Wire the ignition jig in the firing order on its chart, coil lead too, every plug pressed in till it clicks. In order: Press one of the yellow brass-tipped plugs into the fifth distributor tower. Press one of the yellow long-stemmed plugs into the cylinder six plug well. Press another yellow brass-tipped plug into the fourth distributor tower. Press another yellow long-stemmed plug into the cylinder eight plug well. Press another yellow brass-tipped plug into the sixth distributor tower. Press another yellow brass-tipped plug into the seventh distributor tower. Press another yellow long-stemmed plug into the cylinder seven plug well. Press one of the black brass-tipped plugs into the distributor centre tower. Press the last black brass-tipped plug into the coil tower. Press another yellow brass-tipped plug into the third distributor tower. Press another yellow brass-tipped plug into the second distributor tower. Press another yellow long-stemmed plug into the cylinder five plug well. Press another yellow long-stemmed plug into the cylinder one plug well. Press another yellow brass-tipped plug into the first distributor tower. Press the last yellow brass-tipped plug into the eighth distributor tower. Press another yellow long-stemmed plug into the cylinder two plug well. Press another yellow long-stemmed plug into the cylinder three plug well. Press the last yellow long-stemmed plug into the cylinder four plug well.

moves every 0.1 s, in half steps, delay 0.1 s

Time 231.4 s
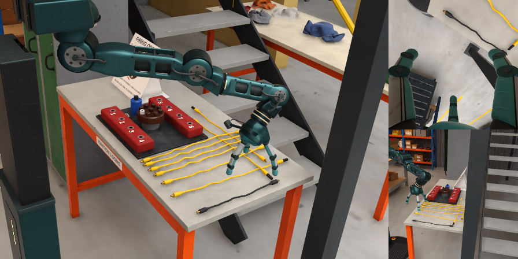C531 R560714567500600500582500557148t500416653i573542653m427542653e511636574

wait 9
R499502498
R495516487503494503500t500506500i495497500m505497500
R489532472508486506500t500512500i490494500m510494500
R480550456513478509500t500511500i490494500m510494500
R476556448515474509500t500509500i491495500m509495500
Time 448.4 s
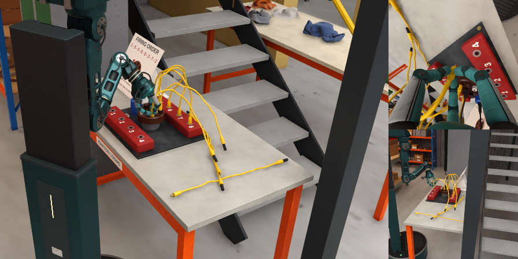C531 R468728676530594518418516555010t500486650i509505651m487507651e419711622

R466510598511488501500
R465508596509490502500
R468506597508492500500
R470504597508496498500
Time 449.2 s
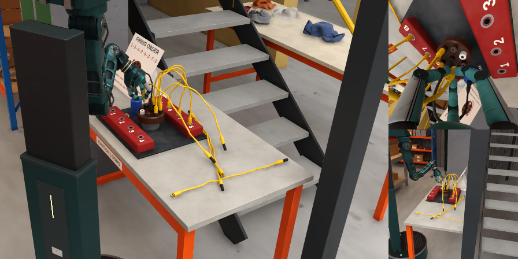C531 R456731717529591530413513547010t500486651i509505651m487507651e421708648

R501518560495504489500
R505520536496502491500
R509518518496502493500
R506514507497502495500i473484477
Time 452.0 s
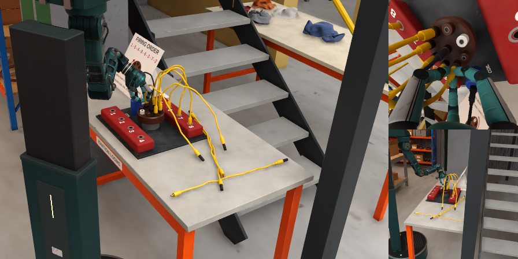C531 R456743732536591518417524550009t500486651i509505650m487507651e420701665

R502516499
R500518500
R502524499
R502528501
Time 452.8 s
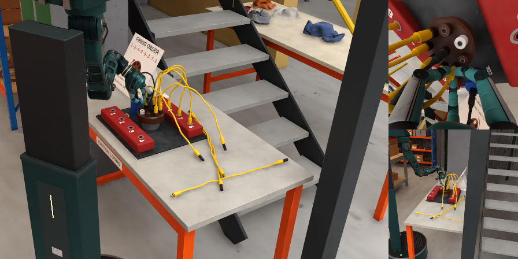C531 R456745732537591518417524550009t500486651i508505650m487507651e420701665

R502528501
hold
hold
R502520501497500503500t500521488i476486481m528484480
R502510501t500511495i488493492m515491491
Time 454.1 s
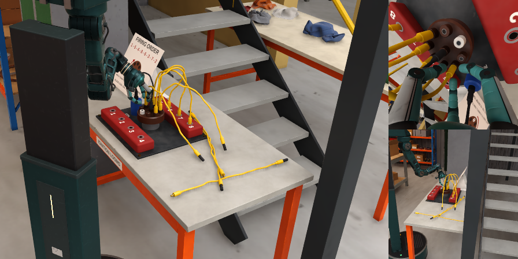C531 R454742731536592517417523550030t500476653i519511653m480511653e420701664

R468444481502490491500t500501500
R469436475502482485500m499501500
R477424469503480479500
R488410464504480474500
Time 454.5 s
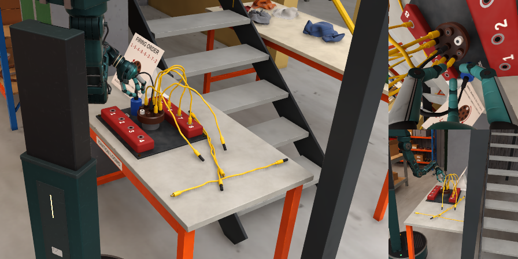C531 R448729727541589522415529543030t500476653i520512653m480511652e417703660

R505404464504486474500t500500499
R520402466502496477500
R539404473499506482500
R552410478498512484500
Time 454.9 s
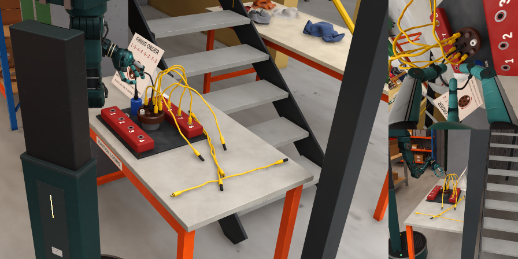C531 R450709719553580527418542538030t500476652i520512653m480512653e415705655

R566418483495520487500
R575426485494528491500
R586436490494534493500
R593446492493534496500
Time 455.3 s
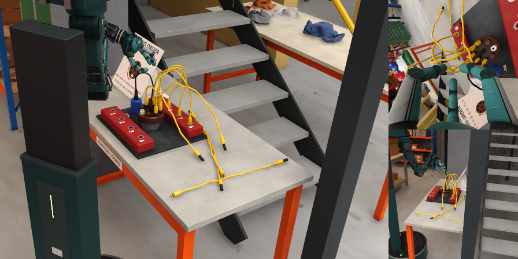C531 R464692715562577515428549549030t500476652i520512653m480512653e417701664

R600462494493536496500
R604478493493536498500
R605504489491534498500
R601524482489530499500
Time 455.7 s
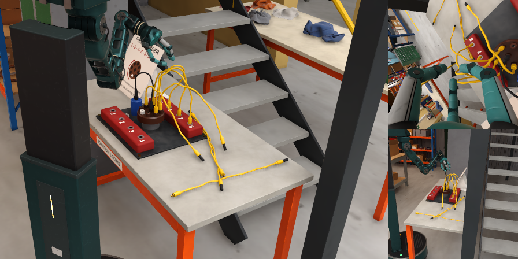C531 R485686713565576495443553562030t500476652i520512653m480512653e427694676

R592544474490526501500
R586554467490524503500
R580556456491522504500
R576552445491522506500
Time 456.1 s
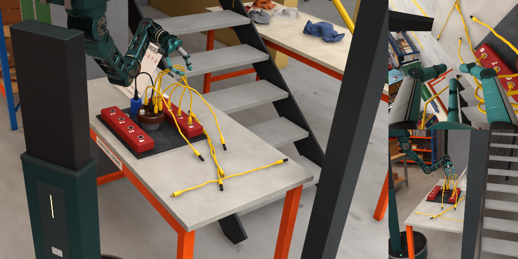C531 R504695707561576476455558568030t500476652i520512653m480512653e439690677

R573542433492522508500
R571532425492524510500
R568522420490524511500
R565518415491524513500
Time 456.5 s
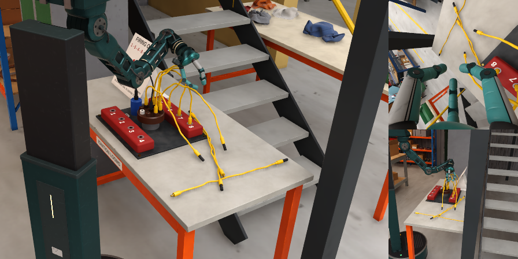C531 R519703693551577462463560571030t500476652i520512653m480512653e449689674

R560518412491524513500
R557516409493524512500
R552516408493524512500
R546516407493526512500
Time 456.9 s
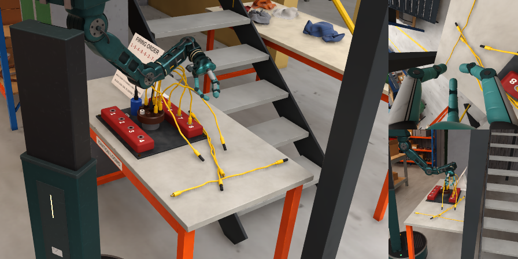C531 R531707674536579450470561573030t500476652i520512653m480512653e460687670

R537512414495524512500
R528508424496522509500
R518506444498518507500
R512502460497514505500
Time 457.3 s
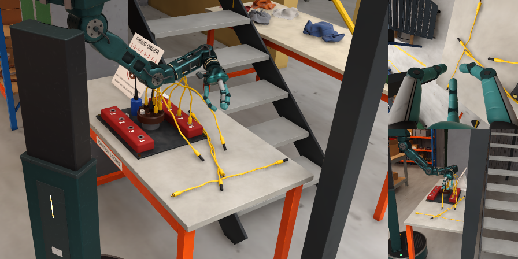C531 R538709657520579442477561576030t500476652i520512653m480512653e469683664

R505500480499508502500
R502498493
R500500500
hold
hold
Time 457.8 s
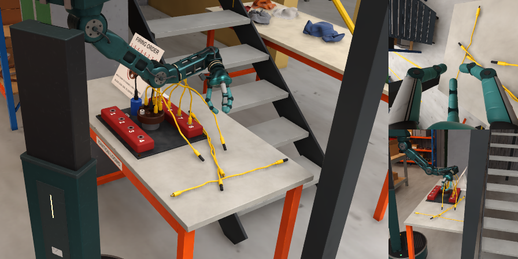C531 R539709653516579441480562576030t500476652i520512653m480512653e473682662

R500506500e500508500
R500518500e500520500
R500532500e500532500
R500544500e500540500
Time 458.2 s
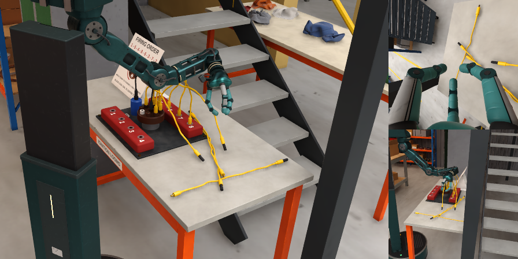C531 R539712652516579441480562576030t500476652i520512653m480512653e473683662

R500554500e498544501
R498554501e500544500
R500546500e500542500
R501538502e500542500
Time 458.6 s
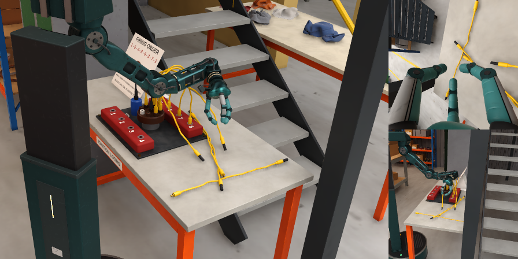C531 R539723653516579441480562576030t500476652i520512653m480512653e472692662

R500542500e500544500
R500542500e500544500
R500542500e500544500
R500542500e500544500
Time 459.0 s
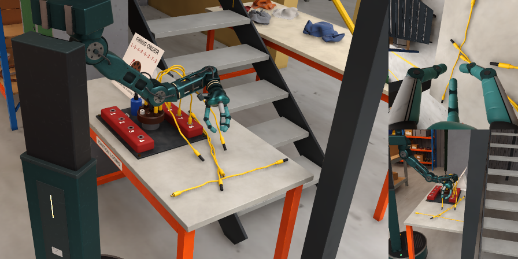C531 R539731653516579441480562576030t500476652i520512653m480512653e472701662

R500542500e500544500
R500542500e500544500
R500544500e500544500
R500544500e500544500
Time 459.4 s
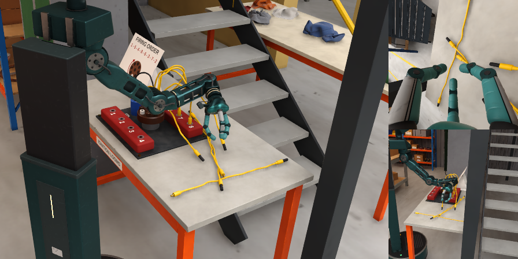C531 R539740653516579441480562576030t500476652i520512653m480512653e472710662

R500540500e500544500
R500530500e500544500
R498518501e500528500
hold
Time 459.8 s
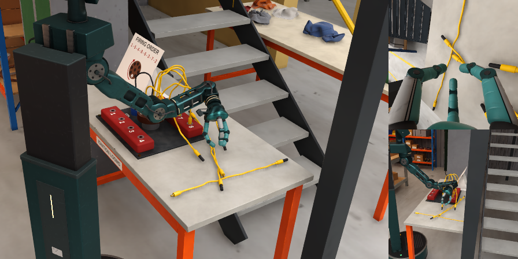C531 R539748653516579441480562576030t500476652i520512653m480512653e473719662

hold
R500502500
hold
hold
R502514491
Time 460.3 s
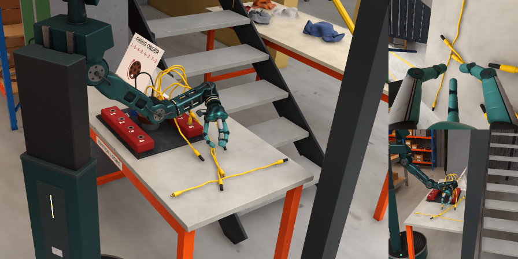C531 R539748653516579441480562576030t500476652i520512653m480512653e473720663

R506526482
R507534478
R507530480501498502500
R503520489
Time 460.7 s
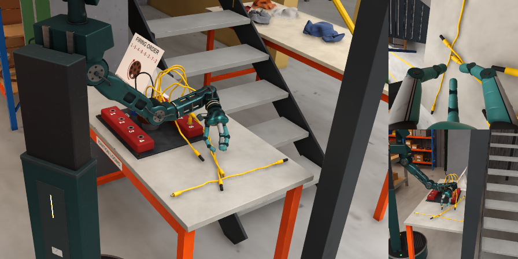C531 R540752650516579441480562576030t500476652i520512653m480512653e473721661

R501510496
R500502500
hold
hold
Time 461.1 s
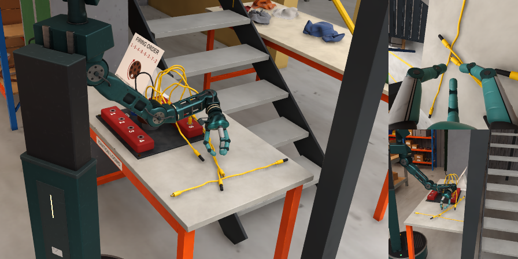C531 R540755648516579441479561576030t500476652i520512653m480512653e472722660

R500498500
Re500508500
R500498500e502518499
Re502526501
Re502530501
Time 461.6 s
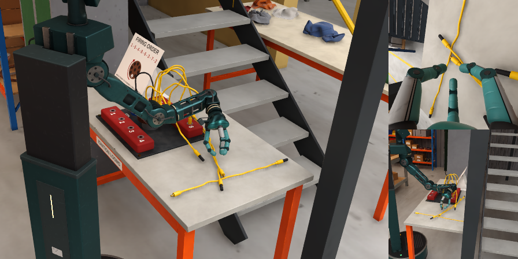C531 R541755648516579441479561576030t500476652i520512653m480512653e472724660

Re503532503
Re505534503
Re505534503
R500500500e505532503
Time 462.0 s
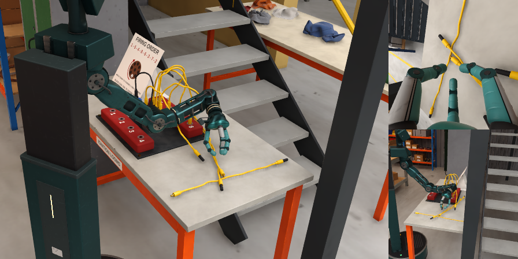C531 R541755648516579441479561576030t500476652i520512653m480512653e473730660

R500500500e505528503
Re505522503
Re503516503
R500502500
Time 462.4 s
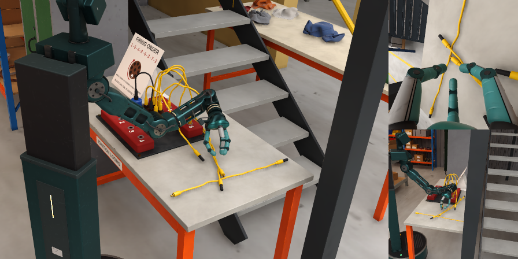C531 R541755648516579441479561576030t500476652i520512653m480512653e474736661

hold
hold
hold
R502510493499502502500t500502501i498499500m502499500
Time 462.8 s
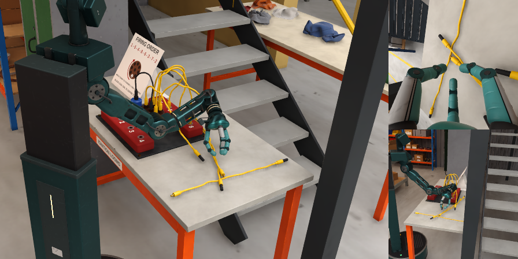C531 R541755648516579441479561576030t500476652i520512653m480512653e474737661

R507520486498502507500t500502499i496497498m504498498
R510530477495502514500t500508497i489493495m511494495
R513536472496502516500t500501500i499500500m501500500
R513538472495502514500i503502502
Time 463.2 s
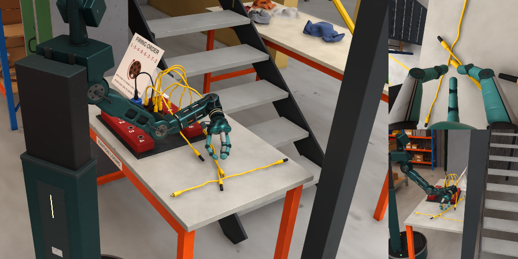C531 R542760645510578439476562575017t500481651i514508650m486508650e476736660

R512534476497500513500
R508530481498500509500
R505524486499500504500
R501522489
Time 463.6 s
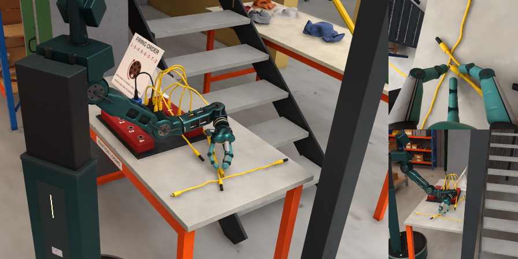C531 R544766640503578437472561574025t500479652i518511653m482510652e479734658

R500518492
R500514494
R501508496
R499504498
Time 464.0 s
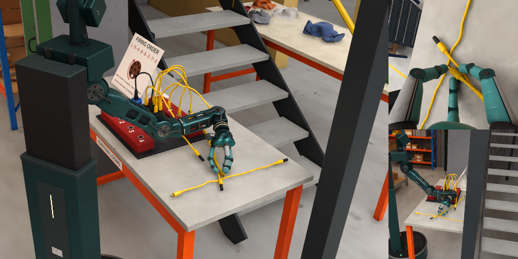C531 R544770638503578437471561574025t500479652i518511653m482510652e479735657

hold
Rm499501501
Rt500503500i497498500m501499501
Rt500505500i495497500m503498501
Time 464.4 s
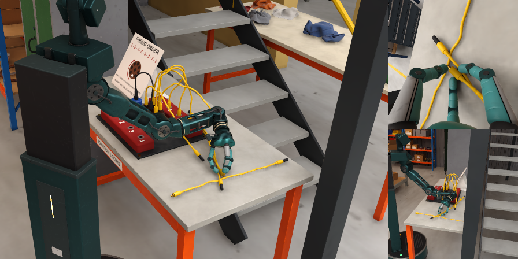C531 R544770638503578437471561574025t500479652i518511653m483510652e479735657

Rt500505500m504498500
Rt500502499i496498498m503499499
Rt500507497i489494494m510494495
Rt500512494i482490490m516491491
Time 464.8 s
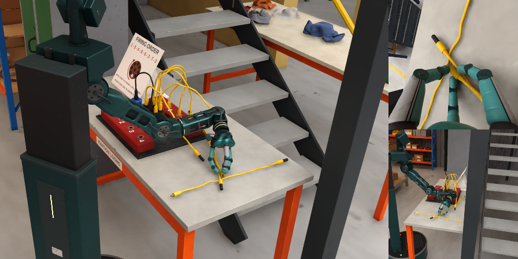C531 R544770638503578437471561574017t500484652i515509653m486508652e479735657

Rt500515493i478488487m520488488
Rt500509496i481489489m518490490
R502498499t500505498i482490490m516491491
R509494496499496496500t500501499i486492493m512493493
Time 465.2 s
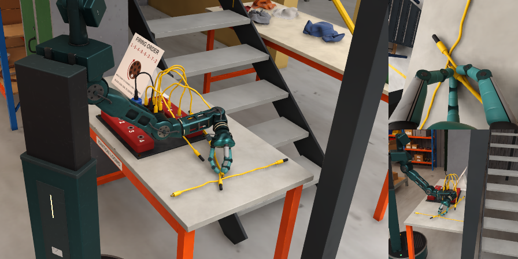C531 R544770638503578437471561574009t500493648i514508652m487507652e479735657

R516486490498490492500t500501500i488493494m511494494
R523484477497486488500t500499500i489494494m510494495
R529486468496484486500t500499501i490494495m509495496
R531492459496484486500t500499501m508495496
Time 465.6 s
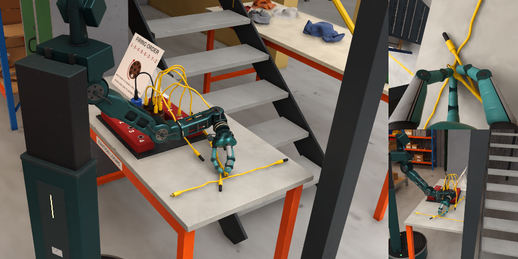C531 R548767635512576436470564571010t500491649i514508652m487508652e477737655

R530500457496482486500t500499501i491495496
R525508462499484488500i492495496m507496496
R519512470499486490500t500498501m507496497
R513514478497490490500t500497501i493496497m506497497
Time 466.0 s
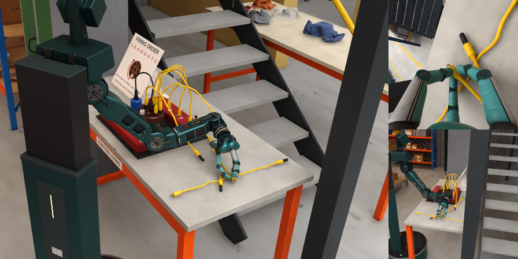C531 R554768627526574438468567566011t500491649i514508653m486508652e474743649

R509514485498492492500t500498501i495497498m504498498
R504508493t500501500i498499499m502499499
Ri501500500m499500500
Rt500500499i501501500
